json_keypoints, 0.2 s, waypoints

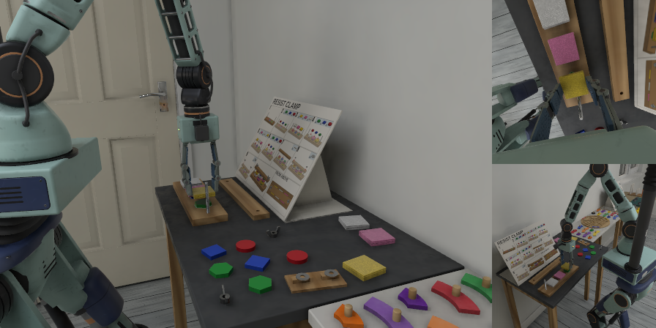R 325 234 76, 0 1 -100, 97 23 0, 55. Base. Camera 355 -714 386, 9 96 -26, 99 -10 -3
{"arm": {"points": [324.9, 232.5, 195.9, 288.6, 225.3, 75.7, 361.8, 242.2, 76.1]}, "base": [0.0, 0.0, 0.000]}

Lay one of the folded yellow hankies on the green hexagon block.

{"arm": {"points": [324.9, 232.5, 186.9, 291.5, 225.9, 66.7, 359.0, 241.6, 67.0]}, "base": [0.2, -0.5, 0.000]}
